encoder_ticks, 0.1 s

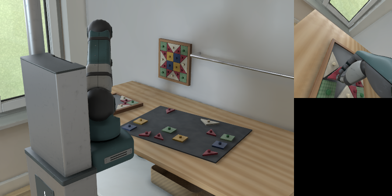R joints -54 49 81 22 -15, 442 531 49, 4 -21 -98, 40 90 -17, 0, tips 15 34 124, 16 54 125, 6 43 69. Torso joints 572. Base. Camera -555 -965 710, 61 71 -34, 76 -65 0
1436,2602,2970,2304,1879,0,15,34,124,16,54,125,6,43,69,572,0,0,2048

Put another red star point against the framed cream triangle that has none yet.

1435,2609,2965,2307,1866,0,16,38,123,17,51,124,6,43,69,572,0,0,2048
